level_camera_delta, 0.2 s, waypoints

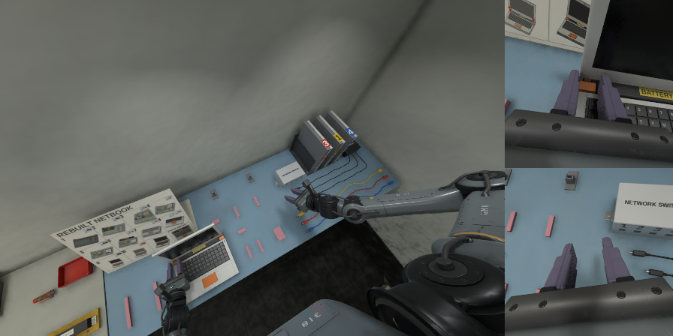R 181 764 255, -48 74 47, 71 1 70, 38. L -342 854 -35, -40 49 77, 89 0 46, 29. Base. Camera 900, 0 89 46, 100 0 0

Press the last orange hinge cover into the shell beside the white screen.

R500500500 L500499499499500500500 B500500500
